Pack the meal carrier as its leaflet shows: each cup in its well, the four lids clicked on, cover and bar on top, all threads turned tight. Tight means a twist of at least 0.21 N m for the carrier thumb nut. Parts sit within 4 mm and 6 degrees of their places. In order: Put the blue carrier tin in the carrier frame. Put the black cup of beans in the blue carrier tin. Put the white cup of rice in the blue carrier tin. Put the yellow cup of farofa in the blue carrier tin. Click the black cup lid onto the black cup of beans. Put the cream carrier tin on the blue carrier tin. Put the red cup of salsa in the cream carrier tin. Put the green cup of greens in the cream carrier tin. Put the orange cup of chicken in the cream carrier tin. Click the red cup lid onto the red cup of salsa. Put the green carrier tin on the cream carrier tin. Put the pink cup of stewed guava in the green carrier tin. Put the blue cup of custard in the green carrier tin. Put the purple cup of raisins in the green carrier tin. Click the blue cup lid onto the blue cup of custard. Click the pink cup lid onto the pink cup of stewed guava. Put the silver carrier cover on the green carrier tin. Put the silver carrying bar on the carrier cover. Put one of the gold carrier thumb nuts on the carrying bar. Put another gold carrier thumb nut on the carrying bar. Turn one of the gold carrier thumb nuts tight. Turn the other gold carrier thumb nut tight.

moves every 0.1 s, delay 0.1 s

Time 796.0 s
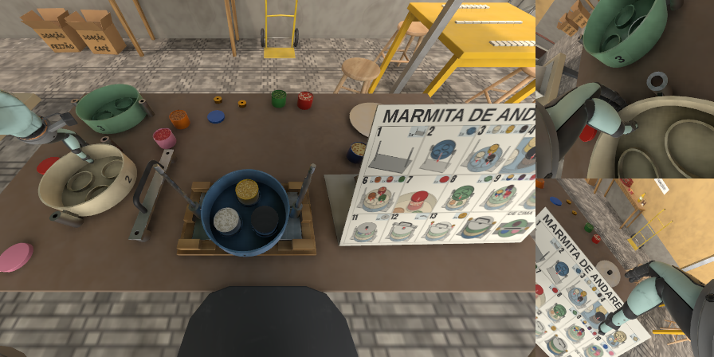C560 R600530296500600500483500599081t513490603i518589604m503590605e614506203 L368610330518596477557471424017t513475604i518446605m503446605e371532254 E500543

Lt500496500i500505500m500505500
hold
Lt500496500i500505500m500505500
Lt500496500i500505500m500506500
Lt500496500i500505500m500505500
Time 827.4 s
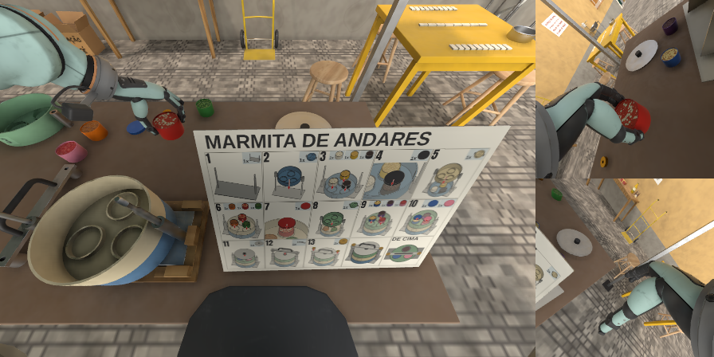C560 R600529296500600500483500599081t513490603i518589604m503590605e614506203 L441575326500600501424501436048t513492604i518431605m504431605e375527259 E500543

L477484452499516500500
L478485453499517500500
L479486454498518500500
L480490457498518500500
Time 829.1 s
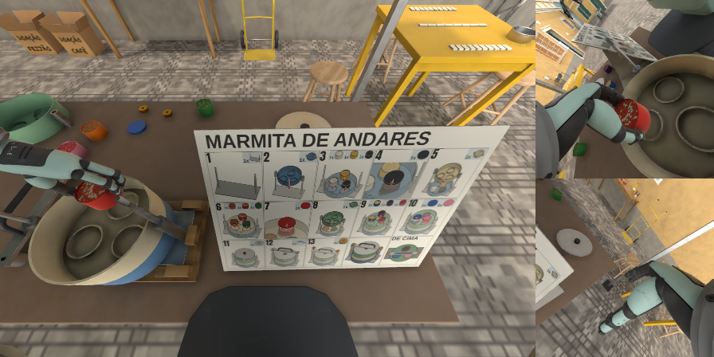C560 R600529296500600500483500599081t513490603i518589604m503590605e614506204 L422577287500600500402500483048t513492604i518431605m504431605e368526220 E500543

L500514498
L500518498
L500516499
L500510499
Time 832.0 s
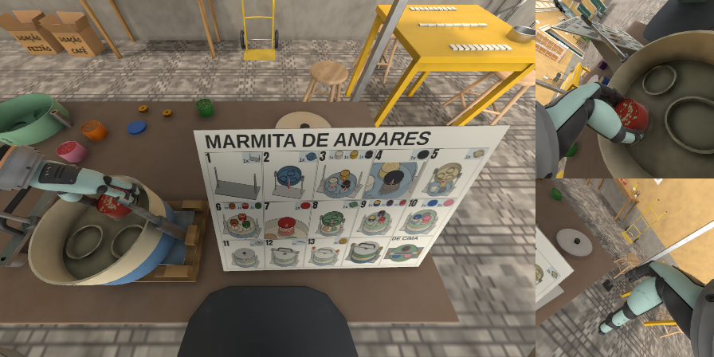C560 R600530296500600500483500599081t513490603i518589604m503590605e614506204 L422588286500600500402500483048t512492604i518431605m503432606e367526222 E500543

L498499499
hold
L499500498
L500501498
L499501499
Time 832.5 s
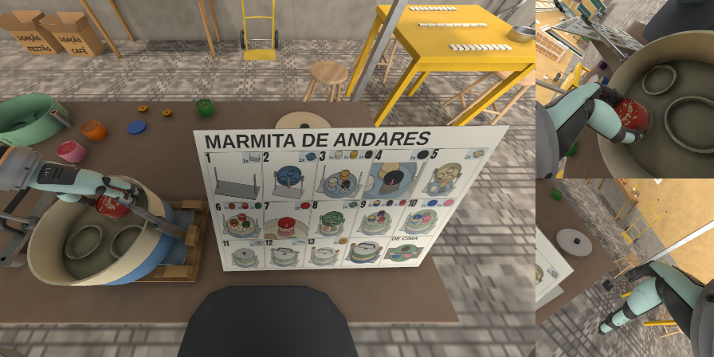C560 R600529296500600500483500599081t513490603i518589604m503590605e614506204 L422588286500600500402500483048t512492604i518431605m503431606e367526221 E500543

hold
L500500499
L499499500
L498499501
hold
L501498501
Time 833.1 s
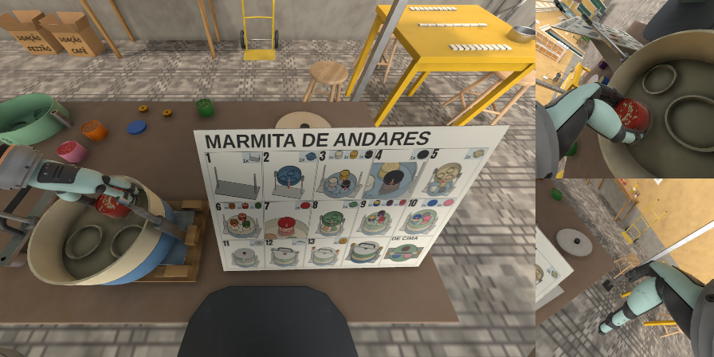C560 R600529296500600500483500599081t513490603i518589604m503590605e614506204 L422588286500600500402500483048t513492604i518431605m503431606e367526222 E500543

L501499501
L500500499
L499501498
L500501499
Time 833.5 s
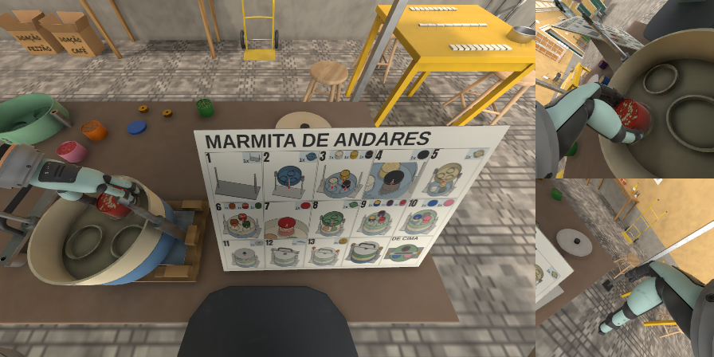C560 R600529296500600500483500599081t513490603i518589604m503590605e614506204 L422588287500600500402500483048t513492604i518431605m503431606e367526222 E500543

hold
L500500498
L501499499
hold
L501499499
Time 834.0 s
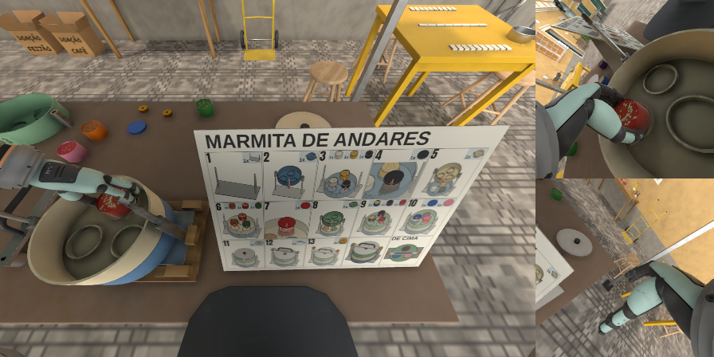C560 R600529296500600500483500599081t513490603i518589604m503590605e614506204 L422588287500600500402500483048t513492604i518431605m503432606e367526222 E500543

L503498499
L502498498
L501500498
L500501499
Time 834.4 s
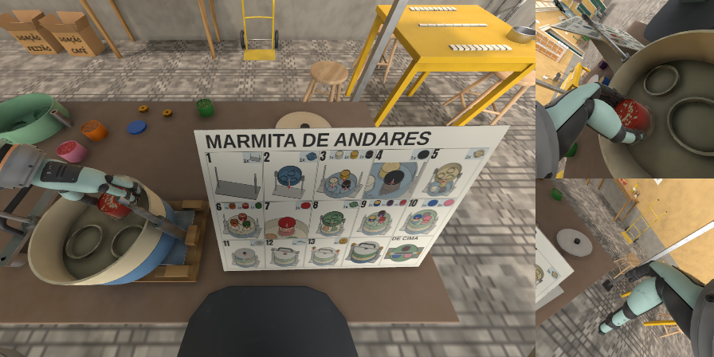C560 R600529296500600500483500599081t513490603i518589604m503590605e614506204 L423588286500600500402500483048t513492604i518432605m503432606e368526222 E500543

L500501499
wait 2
L500499499
L500499498
hold
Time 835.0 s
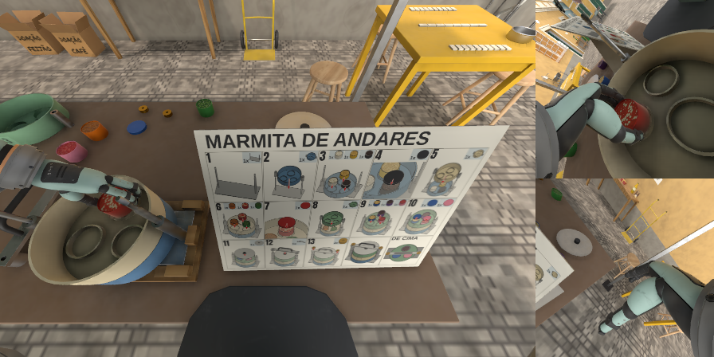C560 R600530296500600500483500599081t513490603i518589604m503590605e614506204 L423588286500600500402500483048t513492604i518432605m503432606e367526223 E500543

L500498497t502485499i499509499
L500499496
L500500498
hold
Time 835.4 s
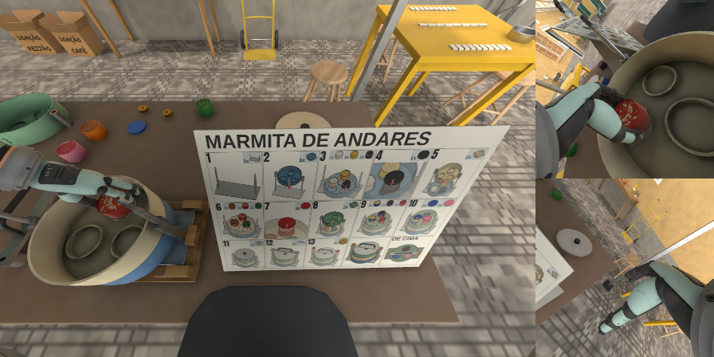C560 R600529296500600500483500599081t513490603i518589604m503590605e614506204 L423588286500600500402500483048t513492604i518432605m503432606e368526222 E500543

L501501498
L500501499
hold
L501500498
L499499498
Lt502484498i500509499m500505499
L499499497
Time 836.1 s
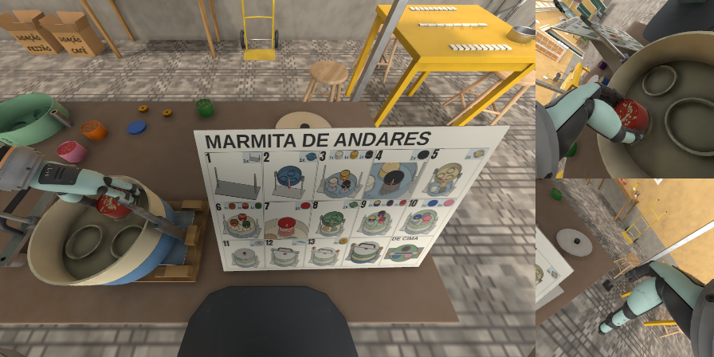C560 R600530296500600500483500599081t513490603i518589604m503590605e614506204 L423588286500600500402500483048t513492605i518431605m503432606e368526222 E500543

L498498497t502484498i500511499
L498499498
L500500499t502486499i499510499m501506499
Lt502487499
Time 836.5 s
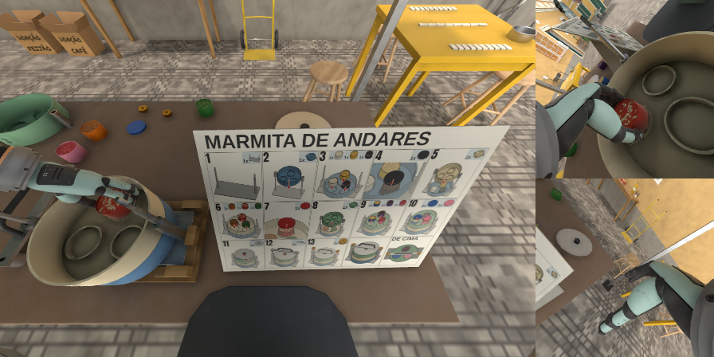C560 R600529296500600500483500599081t513490603i518589604m503590605e614506203 L422588285500600500402500483047t513491604i518431605m502431606e367526221 E500543

L500501499
hold
L500501499
L500502499
L498501499
L498500499
